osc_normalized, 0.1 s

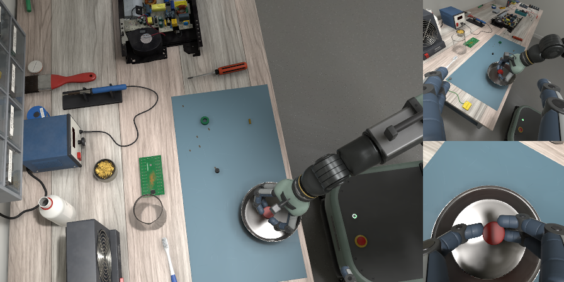R 634 21 36, 51 13 -85, 47 -87 16, 20, tips 0 -21 130, 12 13 129, -12 19 131. L 604 228 276, 31 -80 -52, -89 -43 13, 126, tips 0 75 145, 12 -74 147, -12 -74 147. Camera 774 231 1121, -3 -36 -93, -99 13 -2

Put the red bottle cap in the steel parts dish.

[-0.001, -0.003, -0.014, 0.000, 0.000, 0.000, 0.92, 0.000, -0.012, 0.009, 0.000, 0.000, 0.000, 0.000, 0.015, 0.009, 0.000, 0.000, 0.000, 0.000, 0.000, 0.000, -1.00, 0.000, 0.000, 0.000, 0.000, 0.000, 0.000, 0.000, 0.000, 0.000]
